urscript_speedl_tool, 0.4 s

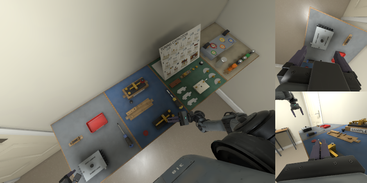R 226 880 125, -99 4 -11, -11 0 99, 8. L -298 737 -200, 0 99 14, -69 -10 71, 94. Base. Head -36 69. Camera 956, 0 93 36, 100 0 0

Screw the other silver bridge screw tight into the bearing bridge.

speedl(in_tool([-0.013, 0.001, 0.005, 0.00, 0.00, 0.00]), a=5) # right
rq_move(255) # right
speedl(in_tool([0.000, 0.000, 0.000, 0.00, 0.00, 0.00]), a=5) # left
rq_move(0) # left
set_base([0.000, 0.000, 0.000])
set_head([0.00, 0.00])
